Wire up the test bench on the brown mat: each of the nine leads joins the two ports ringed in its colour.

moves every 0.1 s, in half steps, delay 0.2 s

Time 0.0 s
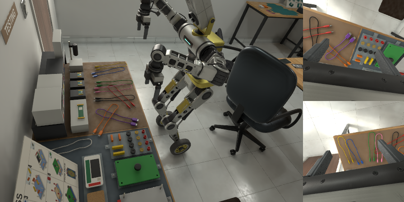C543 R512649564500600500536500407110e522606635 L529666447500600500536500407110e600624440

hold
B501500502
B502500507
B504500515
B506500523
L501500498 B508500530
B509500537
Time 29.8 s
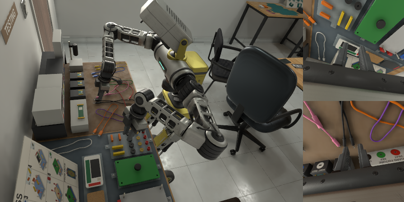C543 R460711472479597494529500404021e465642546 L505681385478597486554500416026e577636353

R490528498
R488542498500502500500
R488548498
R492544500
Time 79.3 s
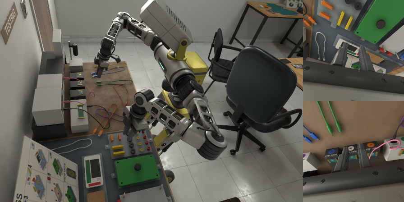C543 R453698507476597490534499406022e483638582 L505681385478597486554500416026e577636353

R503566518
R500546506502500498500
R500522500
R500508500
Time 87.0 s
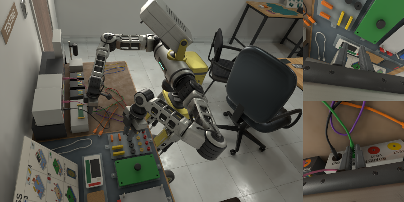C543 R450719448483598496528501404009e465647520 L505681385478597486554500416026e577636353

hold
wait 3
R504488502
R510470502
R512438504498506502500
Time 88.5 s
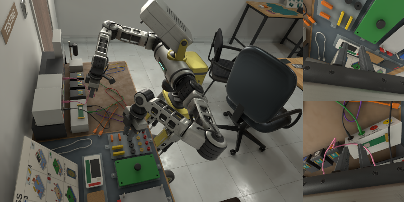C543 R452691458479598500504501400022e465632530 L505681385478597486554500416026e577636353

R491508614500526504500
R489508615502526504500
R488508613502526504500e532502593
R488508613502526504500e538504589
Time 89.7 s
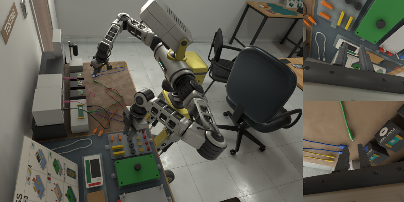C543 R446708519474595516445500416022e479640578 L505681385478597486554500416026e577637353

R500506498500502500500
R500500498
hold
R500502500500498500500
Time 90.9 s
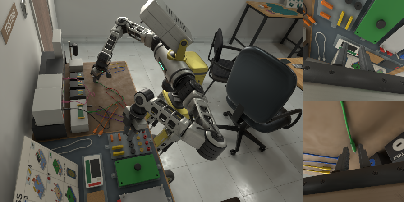C543 R444722522473595515452500412022e480645578 L505681385478597486554500416026e577637353

R500500500
hold
R500500500500500500479
Re498494498
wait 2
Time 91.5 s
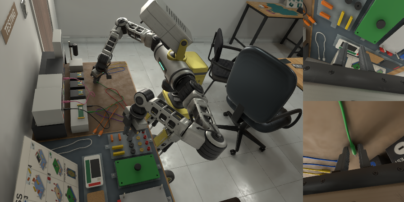C543 R444723521473595515452500412017e479646578 L505681385478597486554500416026e577637353

hold
hold
R508492504502504498500
R516486507502510498500
R531486519504518498500
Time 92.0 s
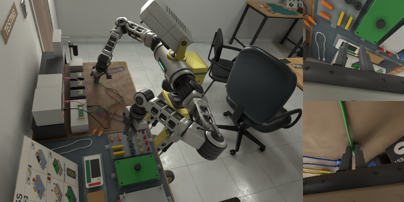C543 R444723521473595515452500412009e479645578 L505681385478597486554500416026e577636353

R545490532506524496500
R558494542508530494500
R564498546510532494500
R572500541510530492500
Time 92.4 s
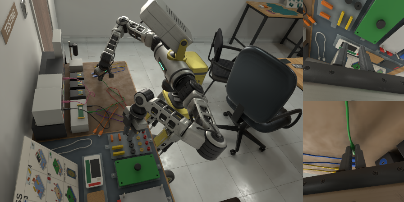C543 R452720526478595522440504420009e481645580 L505681385478597486554500416026e577636353

R575500535508526492500
R579498529508524492500e515498517
R577498523508522492500
R557496516506516494500
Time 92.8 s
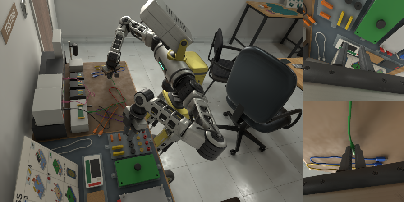C543 R470720535490594532424513437009e486645585 L505681385478597486554500416026e577636353

R538500510502510494500
R518500505
hold
hold
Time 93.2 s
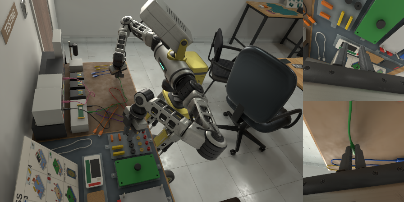C543 R479720538496594534419517444009e488646587 L505681385478597486554500416026e577636353

hold
hold
R496488494500496500500
R489472486500490502500
R481450477500482502500
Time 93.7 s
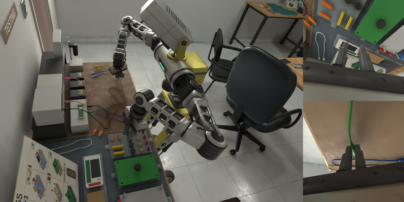C543 R478720538496594534419517444009e488646587 L505681385478597486554500416026e577636353

R473432465498474502500
R466424453498468502500
R460428444496466504500
R455440432496464504500e466460457
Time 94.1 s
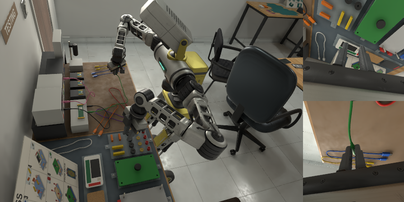C543 R474708532489594532428515432009e486642585 L505681385478597486554500416026e577636353

R453454424496462504500e462466445
R451468418496462502500e462476441
R449482414494462502500
R449488412494462502500
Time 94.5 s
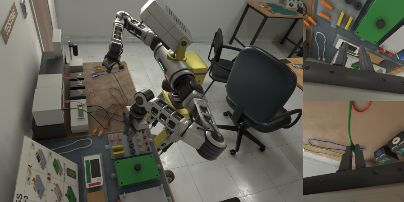C543 R464696517479594526449512415009e479635576 L505681385478597486554500416026e577637353

R450490410494462502500
R450490410494462502500
R448490410494462502500
R448490410494462502500
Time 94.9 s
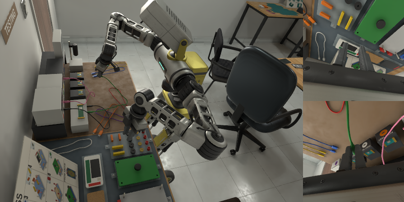C543 R452693496472595514478508403009e470633560 L505681385478597486554500416026e577636353

R450490410494464502500
R450490412494464502500
R448490412494462500500
R449494416494464500500
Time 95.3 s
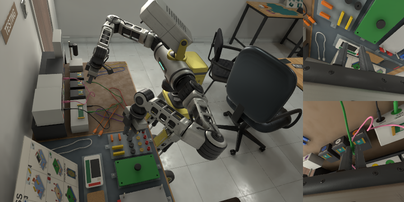C543 R442691476469595502505504400009e466633547 L505681385478597486554500416026e577636353

R449496424494470500500
R450506444496480500500
R453518464498488500500
R459522482
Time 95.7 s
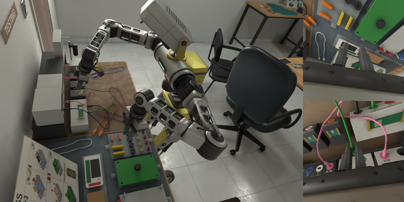C543 R431690461470595493526501404009e465635535 L505681385478597486554500416026e577636353

R468518491
R482510495
hold
hold
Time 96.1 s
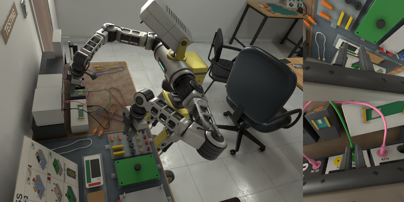C543 R424694458470595491529500404009e464638530 L505681385478597486554500416026e577636353

R500500502
hold
hold
R498500500
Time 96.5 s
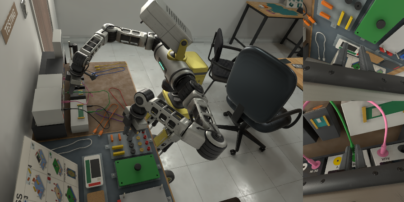C543 R424694458470595491529500404009e464638531 L505681385478597486554500416026e577636353

R494500498
R492500498500500498500
R492500496
R490500496
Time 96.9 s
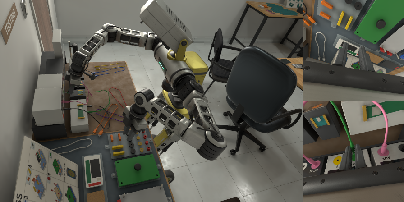C543 R423694458470595491528500404009e464638530 L505681385478597486554500416026e577636353

R488500496
R486500497
R484500497
R484500497498500502500
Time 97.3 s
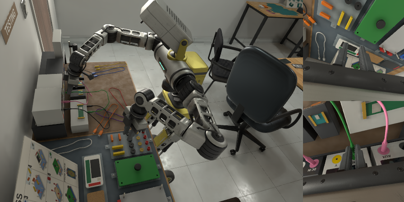C543 R421694457471595492528500404009e464638528 L505681385478597486554500416026e577636353

R484500495
R478502495
R476502493
R472502493
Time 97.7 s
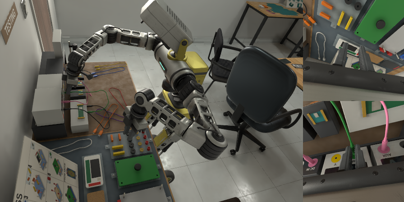C543 R421694457472596492528500404009e464638527 L506681385478597486554500416026e577636353

R472502493
R472500493
R468500491
R496504498500500500500
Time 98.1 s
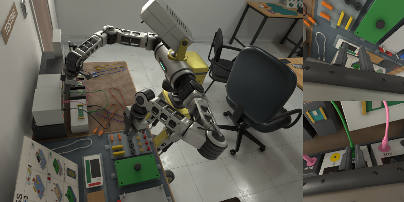C543 R419694456474596493529500404009e465639525 L506681385478597486554500416026e577636353

hold
hold
hold
hold
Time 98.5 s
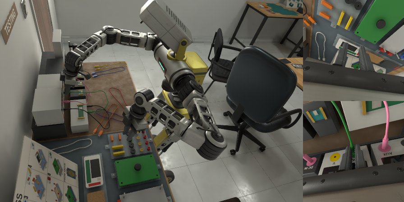C543 R419694456474596493529501404009e464639525 L505681385478597486554500416026e577636353

hold
R498502500500500500500
hold
hold
hold
R500500500
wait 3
R500500500500500500512
hold
hold
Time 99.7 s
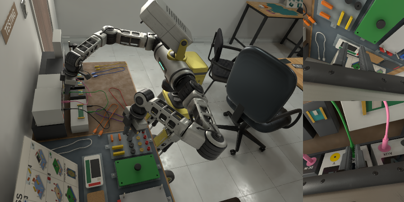C543 R419694456474596493529501404009e465639526 L505681385478597486554500416026e577636353

hold
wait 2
R506488502
R514474503500500500504
R538466510500498500500
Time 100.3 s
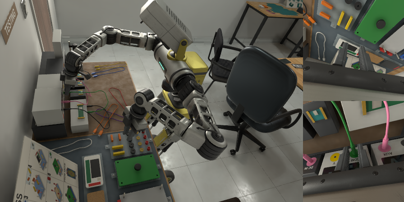C543 R419694456474596493529501404021e465639526 L505681385478597486554500416026e577636353

R563470522
R578482539500496500500
R578496555500494498500
R553504582500494498500
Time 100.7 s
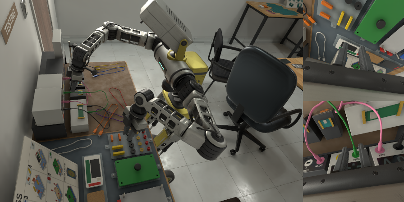C543 R429688460474596492530501405025e465635531 L505681385478597486554500416026e577636353

R524508605500494498500
R507512622500494496500
R501514626502494496500
R499512626502494498500
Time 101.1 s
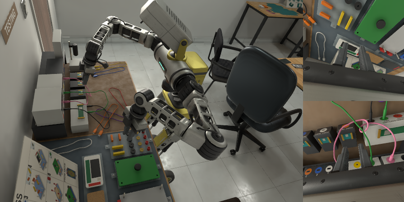C543 R438688478475596491534500406025e467635551 L505681385478597486554500416026e577636353

R499510624502494498500
R499510624502494498500
R499512624502494498500
R501512626500494498500
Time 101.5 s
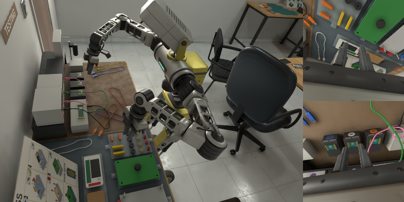C543 R438691508477597490539500408025e481639579 L505681385478597486554500416026e577636353

R501512624500494498500
R500524614502494498500
R498540598502494498500
R499566568502494498500
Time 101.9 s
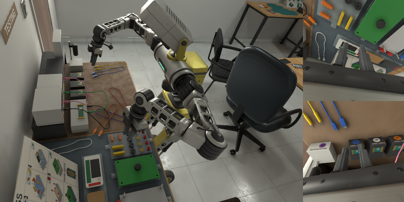C543 R438693531478597489543499410025e494642592 L505681385478597486554500416026e577636353

R500582540
R501572516502496500500
R500548504
R500522498
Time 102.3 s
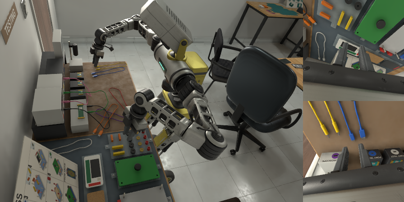C543 R438708544480597489546500411025e503645598 L505681385478597486554500416026e577636353

hold
hold
R500500500
R498502500500500500497
R496512498500496500500
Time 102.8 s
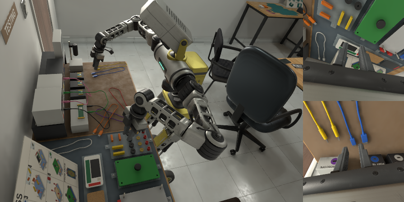C543 R438712544480597489547500412025e502646598 L505681385478597486554500416026e577636353

R492524496500492498500
R490536496500490498500e484500491
R490544496500490500500e482500491
R494540498
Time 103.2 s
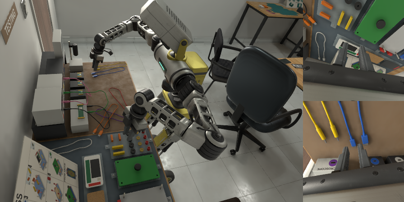C543 R437715544481598489550500413022e501646597 L505681385478597486554500416026e577636353

R498530500500498500500
R500516500
hold
R500500500
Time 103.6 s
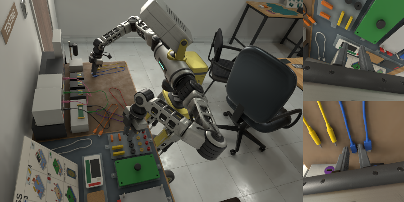C543 R436723543481598488553500415022e498647595 L505681385478597486554500416026e577636353

hold
R500500500500500500478
hold
hold
hold
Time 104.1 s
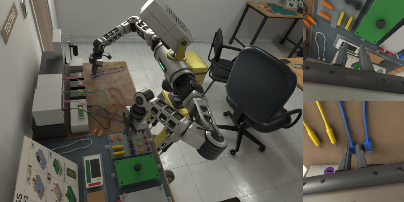C543 R436723543481597488553500415012e498647595 L505681385478597486554500416026e577636353

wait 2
R504498488500504500500
R507496476500508500500
R510496462500510500500
R512500455500512500500
R514500451500512500500
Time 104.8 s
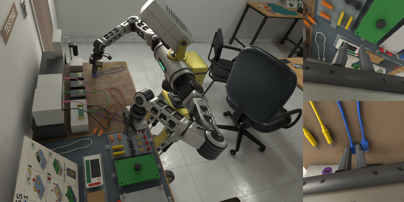C543 R437723541481598489551500414012e497647594 L505681385478597486554500416026e577636353

R514500451500512500500
R514500451500514500500
R512500451500514500500
R504496462500512500500
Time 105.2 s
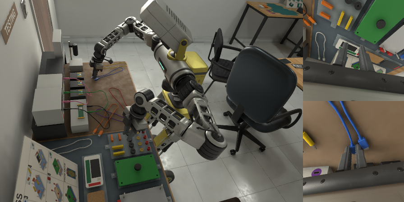C543 R439723531480598490543500410012e492648591 L505681385478597486554500416026e577636353

R493492474498510500500e479494481
R472486491498510500500
R456480502500510500500
R454484504500508500500
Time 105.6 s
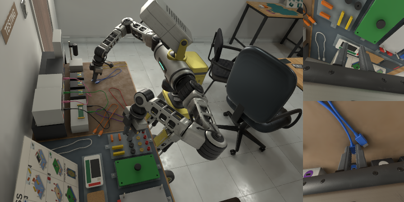C543 R440722522479597492534499406012e486647586 L505681385478597486554500416026e577636353

R464490497500506500500
R480496497
hold
hold
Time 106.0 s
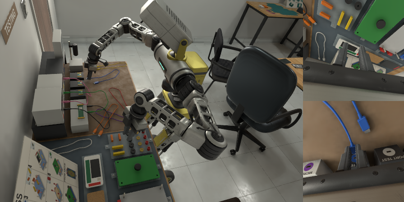C543 R432719523479598493529499404012e484647583 L505681385478597486554500416026e577636353

R500500502
hold
R496500500
R492500500502500500500
R490502498
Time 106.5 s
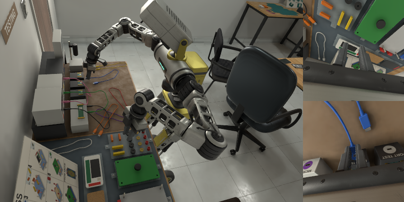C543 R431719523479597493529499404012e483647583 L505681385478597486554500416026e577636353

R490500496
R488502496
R484502495
R480502495
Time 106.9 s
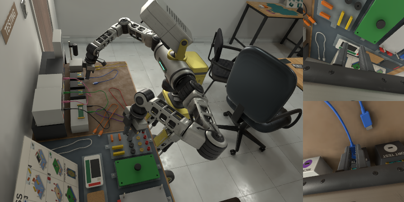C543 R429719523480598494528500404012e482647582 L505681385478597486554500416026e577636353

R476502493
R474502493
R470502493
R472502493
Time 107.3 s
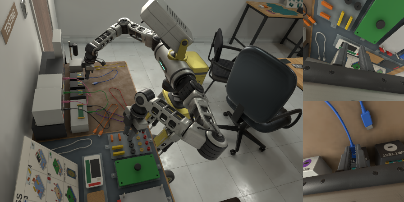C543 R429719522481598495529500404012e481647580 L506681385478597486554500416026e577636353

R498502500500500500500
hold
hold
R496502498
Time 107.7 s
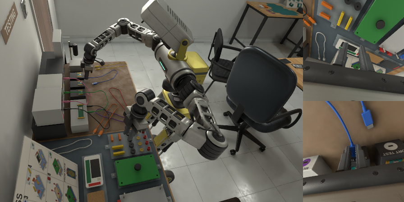C543 R428719522482598495528500404012e481647580 L505681385478597486554500416026e577636353

hold
hold
R500500500500500500500
hold
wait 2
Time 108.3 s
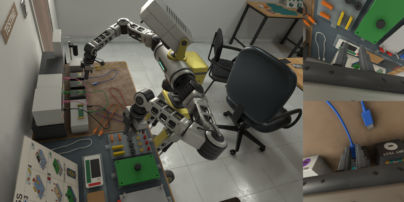C543 R428719522482598495528500404012e481647580 L505681385478597486554500416026e577636353

hold
R500500500500500500512
hold
hold
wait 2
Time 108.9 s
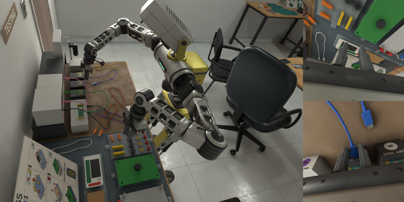C543 R428719522482598495528500404024e481647580 L505681385478597486554500416026e577636353

hold
R504488502
R508474504500500500504
R512454504498496502500
R516446501498492504500
R526462495498488508500
